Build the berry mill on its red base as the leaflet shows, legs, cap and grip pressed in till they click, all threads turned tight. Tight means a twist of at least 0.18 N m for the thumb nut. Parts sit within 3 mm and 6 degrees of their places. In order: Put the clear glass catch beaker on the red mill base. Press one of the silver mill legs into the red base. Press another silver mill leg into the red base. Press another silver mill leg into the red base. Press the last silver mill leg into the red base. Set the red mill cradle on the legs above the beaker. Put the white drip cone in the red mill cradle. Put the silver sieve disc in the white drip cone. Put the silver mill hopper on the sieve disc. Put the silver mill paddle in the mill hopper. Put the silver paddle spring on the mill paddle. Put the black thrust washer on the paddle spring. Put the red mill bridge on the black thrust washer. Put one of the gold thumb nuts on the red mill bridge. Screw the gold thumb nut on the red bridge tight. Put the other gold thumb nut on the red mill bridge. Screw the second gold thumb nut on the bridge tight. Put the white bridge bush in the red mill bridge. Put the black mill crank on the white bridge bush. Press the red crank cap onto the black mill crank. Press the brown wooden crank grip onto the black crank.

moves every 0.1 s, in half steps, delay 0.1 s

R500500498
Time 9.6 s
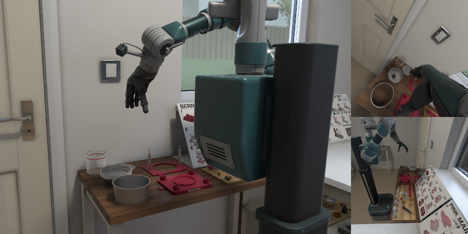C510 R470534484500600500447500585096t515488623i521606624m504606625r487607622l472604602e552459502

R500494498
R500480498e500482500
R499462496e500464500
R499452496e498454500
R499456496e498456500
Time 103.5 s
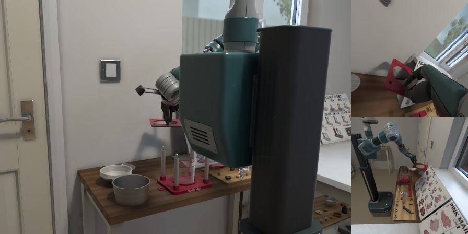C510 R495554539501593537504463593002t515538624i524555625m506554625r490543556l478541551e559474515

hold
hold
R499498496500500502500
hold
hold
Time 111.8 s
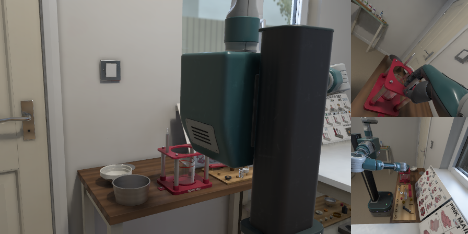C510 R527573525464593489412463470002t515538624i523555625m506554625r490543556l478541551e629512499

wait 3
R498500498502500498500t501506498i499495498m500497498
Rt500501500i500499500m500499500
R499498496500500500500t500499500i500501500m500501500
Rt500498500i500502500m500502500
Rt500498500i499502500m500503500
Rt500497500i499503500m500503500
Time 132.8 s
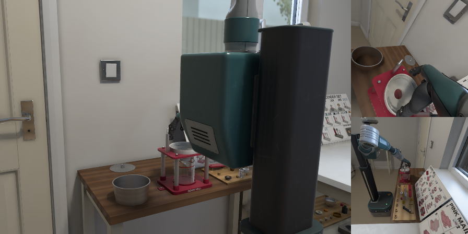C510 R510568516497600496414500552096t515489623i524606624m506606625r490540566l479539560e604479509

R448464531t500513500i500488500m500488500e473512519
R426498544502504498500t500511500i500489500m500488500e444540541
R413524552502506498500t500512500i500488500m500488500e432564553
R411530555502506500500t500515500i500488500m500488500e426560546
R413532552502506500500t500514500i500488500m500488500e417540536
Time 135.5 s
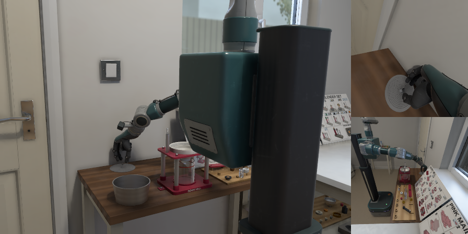C510 R446601558500600501422500562028t515525624i524568626m506568625r490540566l478539559e537519518

R499530494
R499524496500500500500
hold
hold
hold
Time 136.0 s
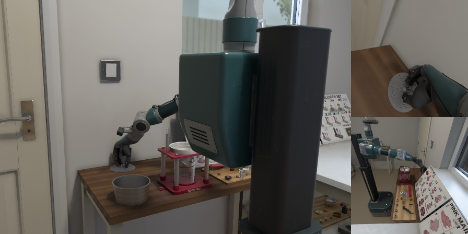C510 R446607558501600500422500562028t515525624i524568626m506568625r490540566l478539559e536523517

hold
Rt500502500i500496500m500498500
Rt500505500i500494500m500495500
Ri500494500
Rt500504500i500494500m500495500
Rt500503500i500494500m500495500
Rt500503500i500494499m500495500
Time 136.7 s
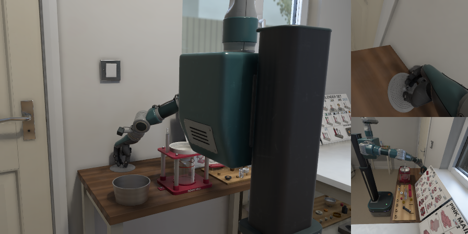C510 R446607558501600501422500562018t515530624i524562626m506563625r490540566l478539559e536523517

Rt500503500i500494499m500495500
Rt500504500m500495500
Rt500499500i499500500m500495500
Rt500502499i499499499m500499499
Rt501508498i499496499m500498498r500500499l501500499
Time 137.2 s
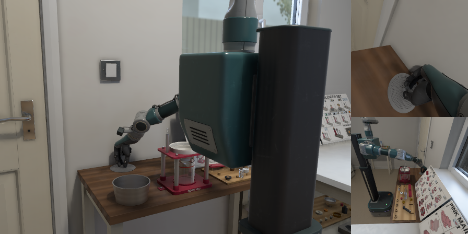C510 R446606558501600501422500562011t515531625i524557626m506556626r490540566l478539559e536523517

Rt501510497r500500497l501500497
Rt501510498i499495499m500497499
Rt501510497i499495498m500496498r500500497
Rr500500497l501500498
R500500498l501501498
Rm499496498r500500497l501501498
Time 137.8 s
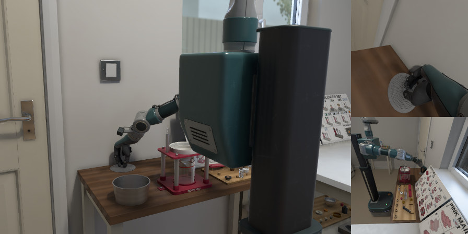C510 R446607558501600501422500562008t515533624i524556625m507557625r490540562l479539556e536523517

Rr500500497l500500498
R501494496
R501472496t500509498r500501497l500500498
R503444493
R512416488500498500500
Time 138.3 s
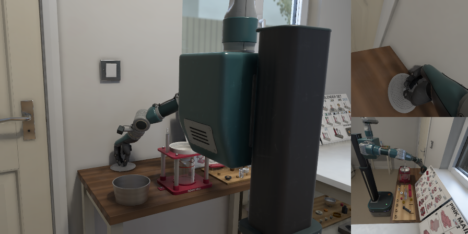C510 R446604558501600500422500562008t515534624i524556625m506557625r490540558l479540553e536522517

R527404479500496500500t501510497r499501499l500501499
R544402469500492500500t501511496i498494498m500495498e564430520
R558412458500488500500t501512496m500494498r499502499e574428517
R569424451500486498500t501513496i498493498l500501499
R574434446500486498500t501512496
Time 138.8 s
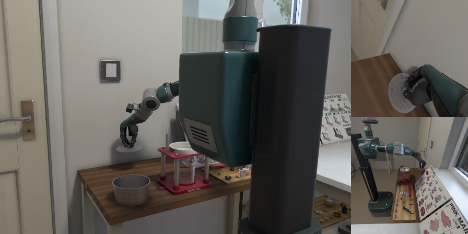C510 R456582551500600501418500557008t515534624i523556625m506557625r490542556l478541552e550505522

R578436445498486498500
R578436445498486500500i499493497e592456495
R578436445498486500500
R578438445500486498500
R578440445500486498500
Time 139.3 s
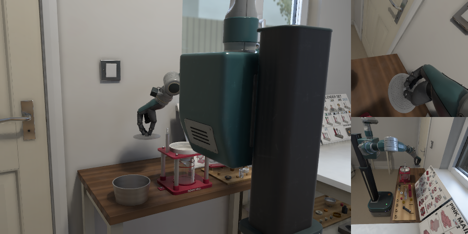C510 R475566538500600501412500548007t515534624i524556625m506557625r490543556l478542551e574493522

R578438445500486498500
R578438445498486498500e593480471
R578438445498484498500e590482465
R580442445500484498500
R580454445500486498500
